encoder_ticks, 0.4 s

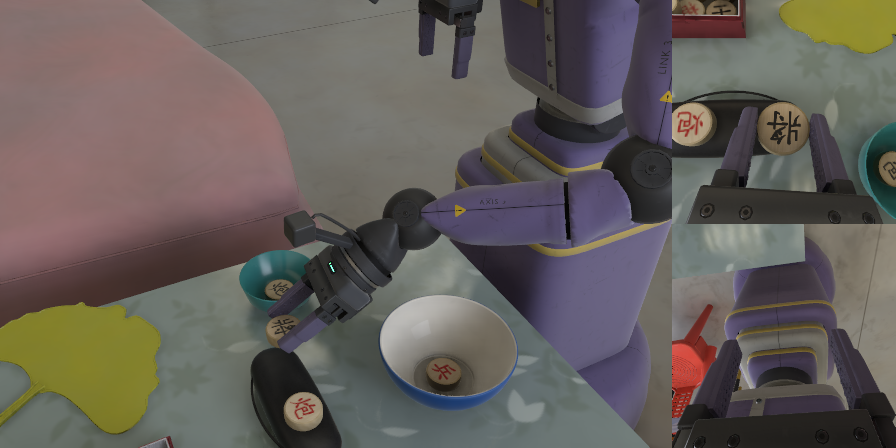R joints 82 18 -70 144 87 -115 122, 226 -26 272, 0 0 -100, 0 -100 0, 68. L joints 44 36 -56 84 -1 -37 -121, 516 151 89, 80 -9 -60, -12 -99 -2, 38. Torso joints 124. Camera 666 629 599, -32 -73 -60, -91 42 -2
2986,2250,1256,3685,3039,739,3431,68,2545,2456,1407,3009,2034,1622,672,38,124

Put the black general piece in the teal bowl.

2986,2250,1256,3684,3039,739,3431,68,2576,2467,1319,3143,2157,1560,545,29,124
